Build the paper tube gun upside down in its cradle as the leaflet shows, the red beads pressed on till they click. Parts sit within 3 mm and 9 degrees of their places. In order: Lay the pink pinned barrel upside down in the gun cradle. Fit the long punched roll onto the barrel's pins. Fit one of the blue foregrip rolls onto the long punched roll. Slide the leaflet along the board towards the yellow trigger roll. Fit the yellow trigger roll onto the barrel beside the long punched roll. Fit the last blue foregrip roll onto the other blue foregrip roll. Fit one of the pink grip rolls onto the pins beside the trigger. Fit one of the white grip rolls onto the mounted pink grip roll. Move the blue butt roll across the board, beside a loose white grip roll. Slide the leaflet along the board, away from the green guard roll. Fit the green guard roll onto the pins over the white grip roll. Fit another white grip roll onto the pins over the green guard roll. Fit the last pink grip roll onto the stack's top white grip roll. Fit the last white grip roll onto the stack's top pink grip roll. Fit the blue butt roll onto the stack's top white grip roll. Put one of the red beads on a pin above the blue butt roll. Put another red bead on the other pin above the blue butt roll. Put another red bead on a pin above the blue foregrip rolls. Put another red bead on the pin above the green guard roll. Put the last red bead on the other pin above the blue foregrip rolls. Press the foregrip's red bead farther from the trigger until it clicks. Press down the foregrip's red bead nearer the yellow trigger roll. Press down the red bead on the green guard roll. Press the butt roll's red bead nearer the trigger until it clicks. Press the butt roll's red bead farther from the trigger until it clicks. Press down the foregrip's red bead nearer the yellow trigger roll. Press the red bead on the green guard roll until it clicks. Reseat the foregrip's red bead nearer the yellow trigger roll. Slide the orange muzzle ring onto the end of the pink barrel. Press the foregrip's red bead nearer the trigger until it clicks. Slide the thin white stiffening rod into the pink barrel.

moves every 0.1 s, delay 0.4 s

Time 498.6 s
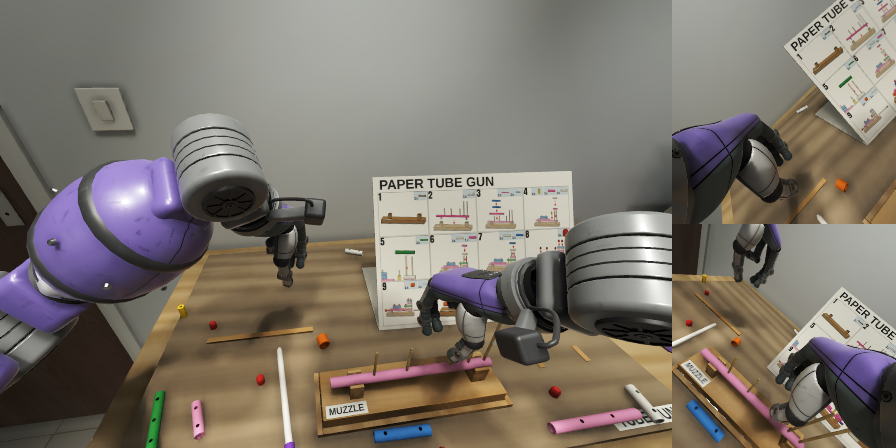C530 R537575306498600501457498590028t515525625i524568626m506568626r490540566e617537248 L482567329500600500487500401027t515474624i523432626m506432625r490460566e414556292 E507530

R519485495500470500500
R520486495500470499500
R520489495500469499500
R520492495500469499500e496498510
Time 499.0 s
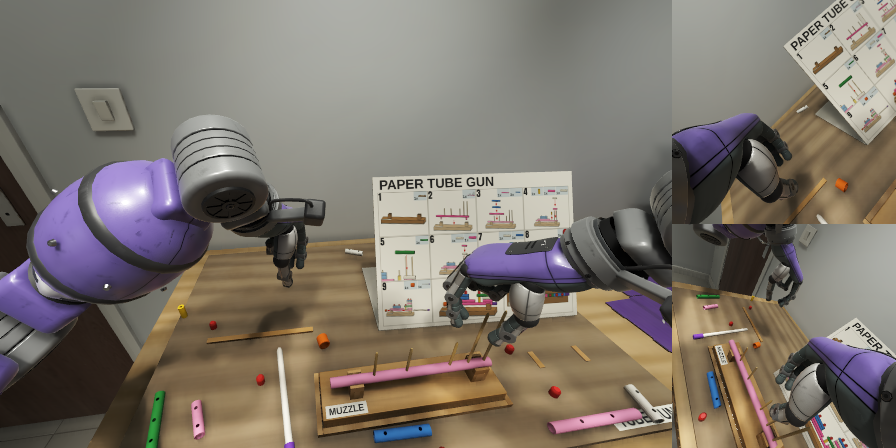C530 R545567305498600501426498568028t515525625i524568626m506568626r490540566e620536242 L482567329500600500487500401027t515474624i523432626m506432625r490460566e414556292 E507530

R520496496500469499500e495498512
R520499496500470499500
R520503496500470499500
R519507495500469499500
